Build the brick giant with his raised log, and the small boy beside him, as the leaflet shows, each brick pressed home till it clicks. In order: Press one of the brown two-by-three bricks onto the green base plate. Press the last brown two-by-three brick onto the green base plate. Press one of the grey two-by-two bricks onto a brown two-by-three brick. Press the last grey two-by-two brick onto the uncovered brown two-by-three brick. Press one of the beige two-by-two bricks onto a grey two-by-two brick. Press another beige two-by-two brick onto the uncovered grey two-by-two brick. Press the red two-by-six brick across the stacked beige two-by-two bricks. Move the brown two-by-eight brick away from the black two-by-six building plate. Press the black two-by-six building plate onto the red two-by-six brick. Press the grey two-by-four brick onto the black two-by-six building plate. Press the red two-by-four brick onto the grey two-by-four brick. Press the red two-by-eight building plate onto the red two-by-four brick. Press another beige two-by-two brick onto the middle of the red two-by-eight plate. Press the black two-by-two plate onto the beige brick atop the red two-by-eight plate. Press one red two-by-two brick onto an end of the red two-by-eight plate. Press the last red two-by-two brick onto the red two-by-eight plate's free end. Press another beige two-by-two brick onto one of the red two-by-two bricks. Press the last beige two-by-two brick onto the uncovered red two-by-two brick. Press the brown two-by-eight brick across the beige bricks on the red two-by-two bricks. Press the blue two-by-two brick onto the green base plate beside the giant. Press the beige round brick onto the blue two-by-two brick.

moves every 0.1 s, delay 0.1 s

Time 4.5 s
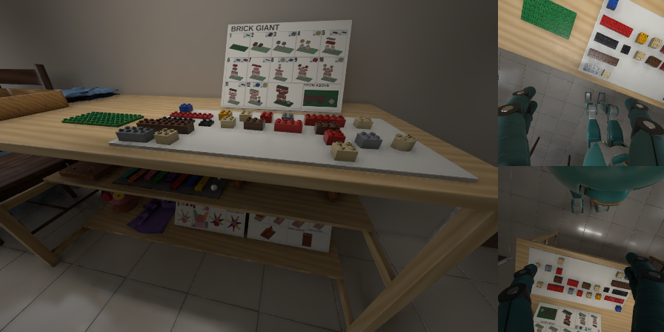C532 R518457279501600500401501489126t500425646i512574647m488574647e588414294 L432469327500600500599500511126t500575645i512426647m488426647e388423268 E493532

hold
R500497500e498502504 L500497500e499502502
R500490499e494504510 L500489499501500500500e498504504
R500482499501500500500e492500511 L500480499e498500505
R500476498e492493508 L500473499e501493504
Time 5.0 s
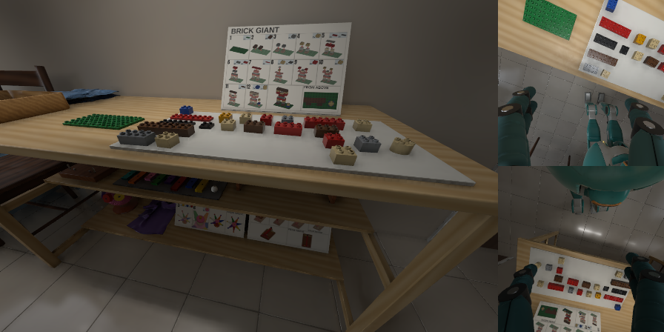C532 R518456279500600501401501489126t500425646i512574647m488574647e587417295 L432468326500600501599500511126t500575645i512426647m488426647e388426268 E493532

R500472498501500500500e493488504 L500470499501500500500e503488503
R500475499e495487501 L500474499e503488502
R500479500e497486499 L500479500e504486500
R500480500e499486497 L500480500e504484499
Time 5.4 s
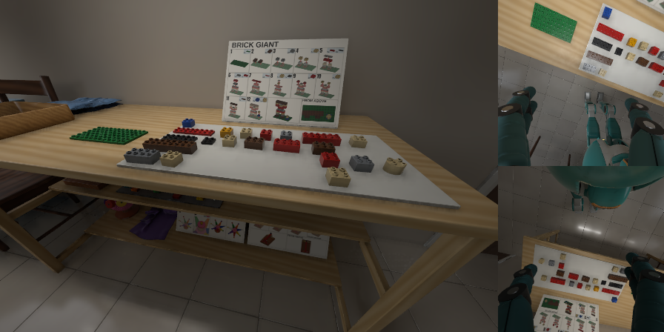C532 R518456277500600502401500489126t500425646i512574647m488574647e584423296 L432466325500600502599500511126t500575645i512426647m488426647e388433268 E493532

R500483500e499487497 L500482500e504485499
R500485500e499490496 L500486500e505488498
R500488502499500500500e501490494 L500490502499500500500e506488497
R500497503498500500500e500500499 L499501503e506498501
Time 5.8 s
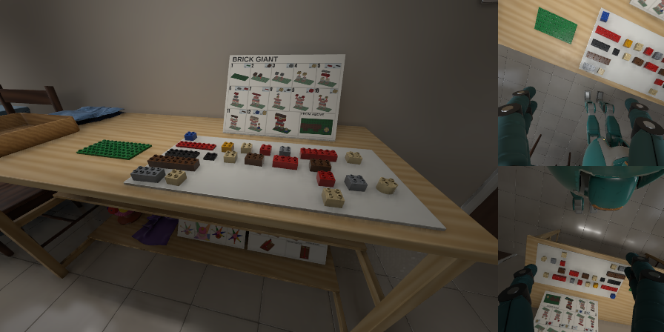C532 R518459275500600502401500489126t500425646i512574647m488574647e584429293 L432470323500600501599500511126t500575645i512426647m488426647e391438266 E493532

R500503503e498507503 L500507502499500500500e502506503
L500505501
hold
hold
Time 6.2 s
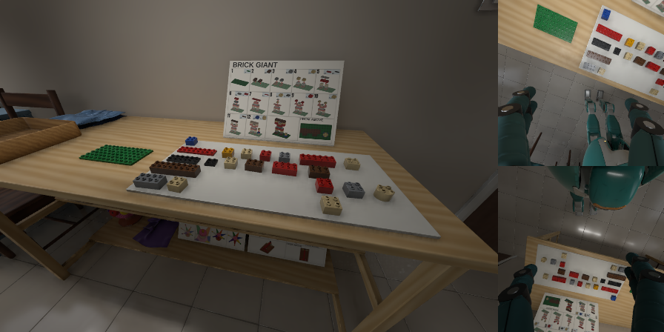C532 R518463276500600500401500489126t500425646i512574647m488574647e584433293 L432475324500600500599500511126t500575645i512426647m488426647e392441266 E493532

hold
R500500500 B501501500
B502504499
B504507499
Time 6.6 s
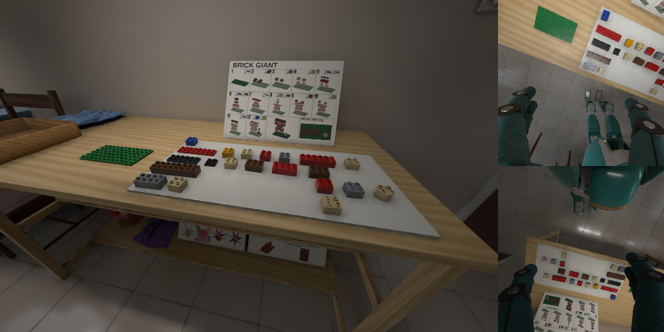C532 R518463276500600500401500489126t500425646i512574647m488574647e584433293 L432475324500600500599500511126t500575645i512426647m488426647e392441266 E493532

B506511498
B509514497
B511517497
B512520496
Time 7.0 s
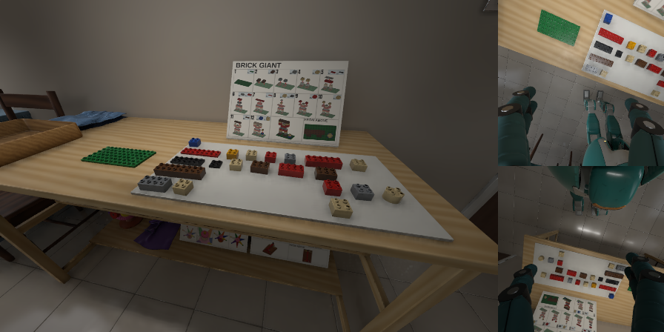C532 R518463276500600500401500489126t500425646i512574647m488574647e585433292 L432474324500600500599500511126t500575645i512426647m488426647e393441265 E493532

B514523496
B516526495
B517528495
B518530494
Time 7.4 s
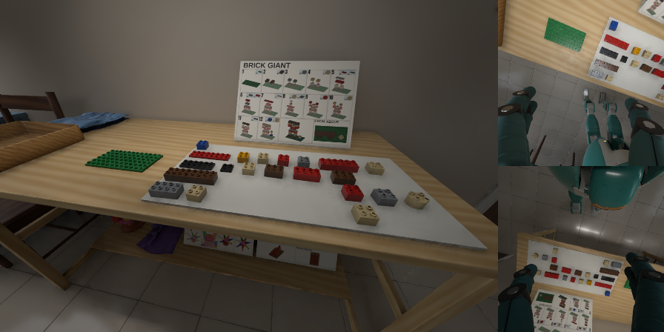C532 R518463276500600500401500489126t500425646i512574647m488574647e585433292 L432474324500600500599500511126t500575645i512426647m488426647e393441265 E493532

B520533494
B521534494
B522535493
B522537493
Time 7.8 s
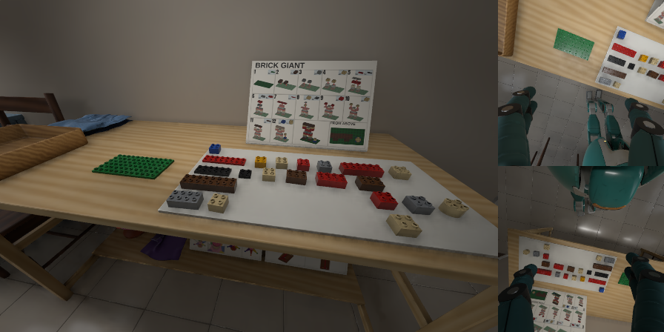C532 R518463276500600500401500489126t500425646i512574647m488574647e586433292 L432474324500600500599500511126t500575645i512426647m488426647e394441265 E493532

B523538493
B523538493
B523538493
B523538493
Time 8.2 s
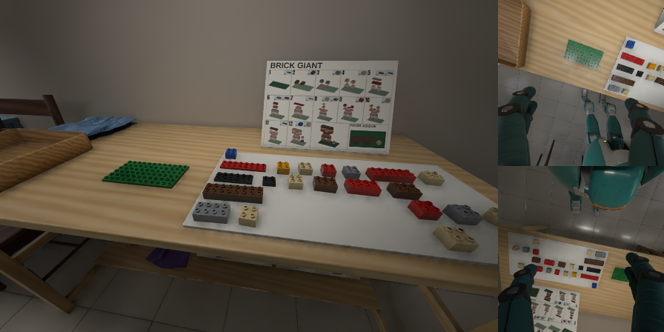C532 R518463276500600500401500489126t500425646i512574647m488574647e584433293 L432475324500600500599500511126t500575645i512426647m488426647e392441266 E493532

B524538493
B523537493
B522536493
B521535493
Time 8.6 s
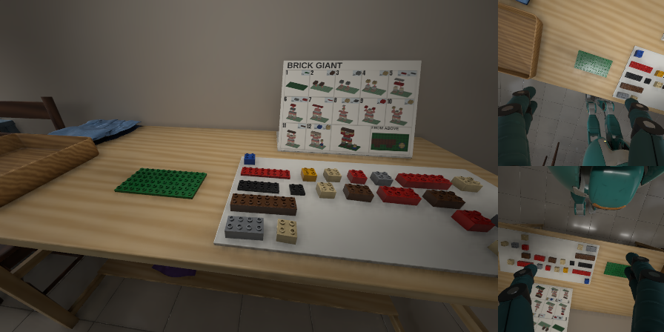C532 R518463276500600500401500489126t500425646i512574647m488574647e584433293 L432475324500600500599500511126t500575645i512426647m488426647e392441266 E493532

B520534494
B519532494
B518530494
B517527495
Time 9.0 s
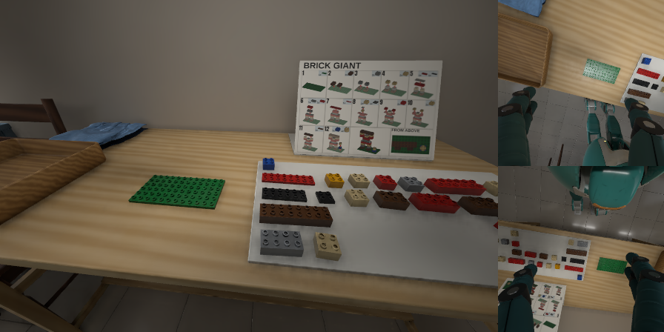C532 R518463276500600500401500489126t500425646i512574647m488574647e586433292 L432474324500600500599500511126t500575645i512426647m488426647e394441265 E493532

B516525496
B514522496
B511519496
B509516497
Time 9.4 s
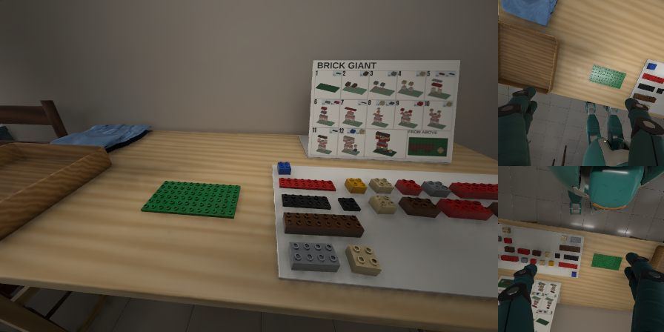C532 R518463276500600500401500489126t500425646i512574647m488574647e585433292 L432475324500600500599500511126t500575645i512426647m488426647e393441265 E493532

B508513498
B506509498
B504506499
hold
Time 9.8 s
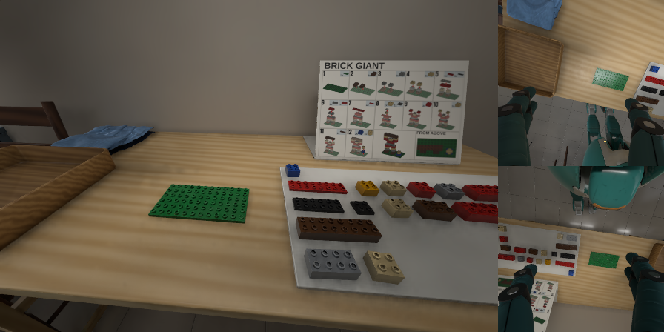C532 R518463276500600500401500489126t500425646i512574647m488574647e584433292 L432475324500600500599500511126t500575645i512426647m488426647e392441265 E493532

hold
hold
hold
hold
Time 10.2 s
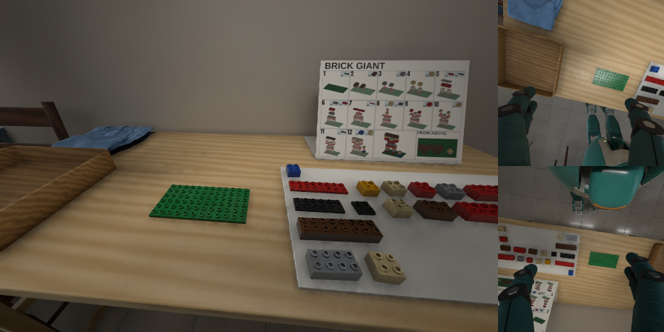C532 R518463276500600500401500489126t500425646i512574647m488574647e584433293 L432474324500600500599500511126t500575645i512426647m488426647e392441266 E493532

E499500
E486506
E459518
E426532
